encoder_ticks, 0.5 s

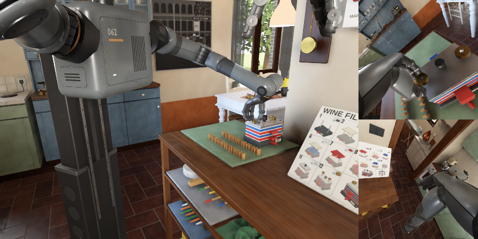R joints 70 65 -33 103 -111 96 -135, 554 -144 522, 0 0 -100, 100 0 0, 96, tips 17 -13 122, 29 106 123, 6 107 125, -18 107 121. L joints 27 74 -49 86 64 -101 158, 433 569 145, 0 0 -100, 78 -63 0, 33, tips 17 -22 123, 26 -73 125, 6 -71 124, -15 -71 121. Torso joints 854. Base. Camera 569 -582 499, -42 86 -30, 90 43 -3
2849,2789,1674,3223,781,3139,514,96,17,-13,122,29,106,123,6,107,125,-18,107,121,2350,2895,1493,3025,2780,898,3843,33,17,-22,123,26,-73,125,6,-71,124,-15,-71,121,854,0,0,2048

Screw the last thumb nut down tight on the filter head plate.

2848,2793,1678,3232,785,3142,518,96,17,-13,122,29,106,124,6,107,125,-18,107,121,2355,2889,1497,2959,2767,919,3785,32,17,-23,123,25,-70,125,6,-72,124,-15,-71,121,854,0,0,2048
